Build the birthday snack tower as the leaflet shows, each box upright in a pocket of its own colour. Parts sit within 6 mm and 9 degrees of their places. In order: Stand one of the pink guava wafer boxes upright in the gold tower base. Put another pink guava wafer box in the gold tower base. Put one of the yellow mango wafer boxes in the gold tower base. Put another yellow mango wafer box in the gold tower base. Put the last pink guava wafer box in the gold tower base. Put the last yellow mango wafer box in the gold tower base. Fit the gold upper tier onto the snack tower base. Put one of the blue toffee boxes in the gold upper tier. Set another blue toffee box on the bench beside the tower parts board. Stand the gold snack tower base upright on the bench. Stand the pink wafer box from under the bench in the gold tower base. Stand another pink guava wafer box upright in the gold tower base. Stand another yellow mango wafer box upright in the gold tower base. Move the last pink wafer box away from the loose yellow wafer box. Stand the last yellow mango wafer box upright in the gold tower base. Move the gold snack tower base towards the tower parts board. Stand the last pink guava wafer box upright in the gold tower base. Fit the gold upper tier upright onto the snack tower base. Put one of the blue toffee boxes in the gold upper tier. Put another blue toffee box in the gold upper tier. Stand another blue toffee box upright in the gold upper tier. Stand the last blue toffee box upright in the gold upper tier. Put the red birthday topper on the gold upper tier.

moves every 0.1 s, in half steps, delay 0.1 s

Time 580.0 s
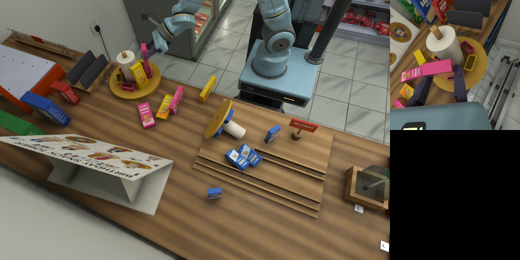C561 R435656431417549474475508596043e527566444

R501510502
R501508502
R501506502
R503504505
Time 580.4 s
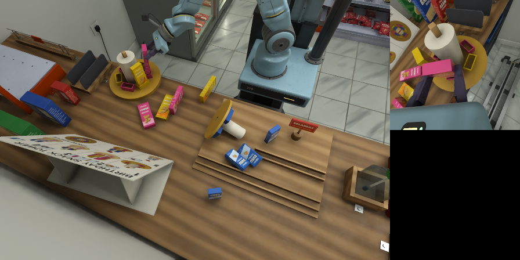C561 R435658431417549474474508596043e525566444

R501504506501500497500
R497504499504500494500
R494510492510500488500
R490514489513500485500
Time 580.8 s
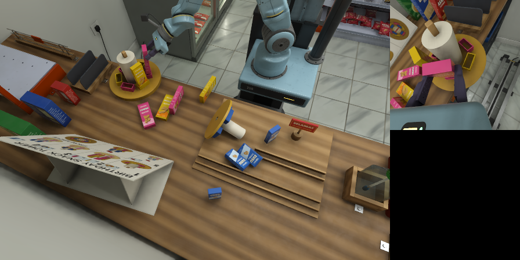C561 R434659432418552475474506596043e525567444

R490516489513500485500
R492514493510500488500
R495512494508500494500
R496508497
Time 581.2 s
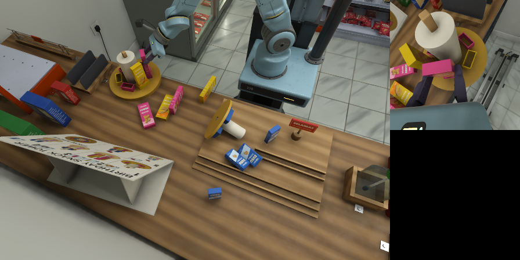C561 R432662430424561479474500597043e524567442

R500506500
hold
hold
R500500500499500498510
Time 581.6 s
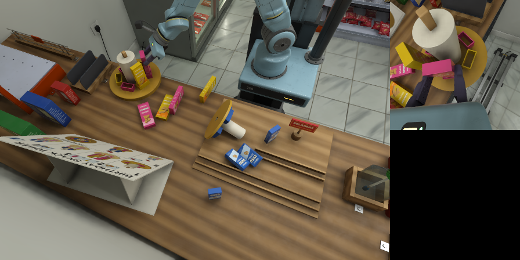C561 R432663430424562480474500597043e523568441

R500500500499500498507
R500500500500500500500
hold
hold
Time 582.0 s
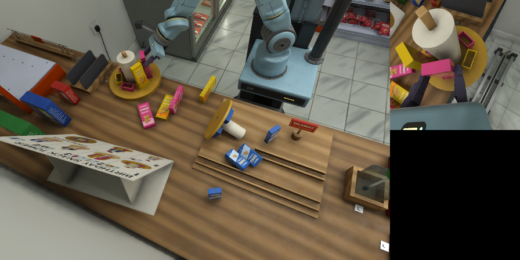C561 R432663430424562480475500597050e523568441

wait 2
R505490502
R513476505
R522456509
R528442511
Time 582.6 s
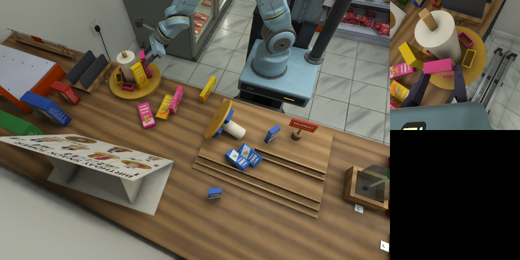C561 R434661430424562480474500597050e525567442

R531444509e562474525
R531452505501498502500
R534466492500494504500
R539480479497488508486
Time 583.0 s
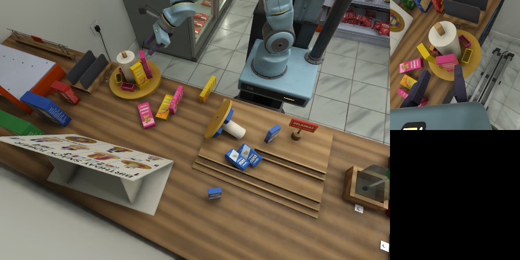C561 R440649432424561480474500597050e538561446

R540494469496478506500
R541504462497470504500
R539514456501466502500
R535522454500464500500
